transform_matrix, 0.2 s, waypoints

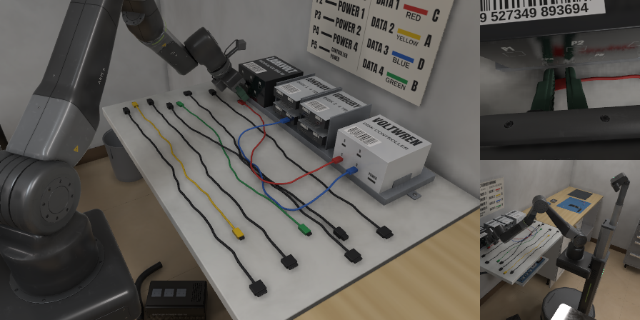R 678 358 27, 57 0 -82, 1 -100 0, 13. Base. Camera 114 -567 575, 41 69 -59, 86 -51 1
matrix: 0.820 0.006 0.572 0.678 0.007 -1.000 0.000 0.358 0.572 0.004 -0.820 0.027; gripper: 0.013
base: 0.000 0.000 0.000

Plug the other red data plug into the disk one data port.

matrix: 0.829 0.007 0.560 0.677 0.009 -1.000 0.001 0.358 0.560 0.004 -0.829 0.022
